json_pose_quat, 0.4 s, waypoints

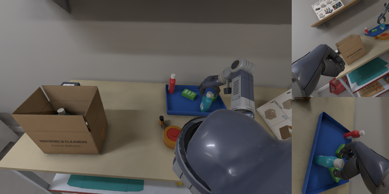R 254 -735 140, -7 -36 -93, 96 21 -16, 47, tips 15 17 124, 21 79 125, 4 79 125, -13 79 122, -27 80 109. L 398 341 353, 9 -50 -86, -51 72 -47, 0, tips 15 -41 123, 21 -51 125, 5 -50 125, -13 -51 122, -28 -53 109. Base. Head -45 41. Camera 92 -61 630, 53 -54 -65, -71 -70 0
{"right": {"position": [0.254, -0.735, 0.140], "rotation": [0.085, 0.605, 0.774, -0.169], "gripper": 0.047, "thumb": [0.015, 0.017, 0.124], "index": [0.021, 0.079, 0.125], "middle": [0.004, 0.079, 0.125], "ring": [-0.013, 0.079, 0.122], "little": [-0.027, 0.080, 0.109]}, "left": {"position": [0.398, 0.341, 0.353], "rotation": [0.027, 0.265, -0.928, 0.260], "gripper": 0.000, "thumb": [0.015, -0.041, 0.123], "index": [0.021, -0.051, 0.125], "middle": [0.005, -0.050, 0.125], "ring": [-0.013, -0.051, 0.122], "little": [-0.028, -0.053, 0.109]}, "base": [0.000, 0.000, 0.000], "head": [-0.791, 0.711]}

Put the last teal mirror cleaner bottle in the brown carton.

{"right": {"position": [0.253, -0.734, 0.135], "rotation": [0.085, 0.605, 0.774, -0.170], "gripper": 0.028, "thumb": [0.016, 0.024, 0.124], "index": [0.021, 0.070, 0.125], "middle": [0.004, 0.072, 0.125], "ring": [-0.013, 0.067, 0.122], "little": [-0.027, 0.069, 0.109]}, "left": {"position": [0.397, 0.341, 0.353], "thumb": [0.015, -0.043, 0.123], "index": [0.021, -0.048, 0.124], "middle": [0.005, -0.048, 0.124]}, "head": [-0.789, 0.711]}
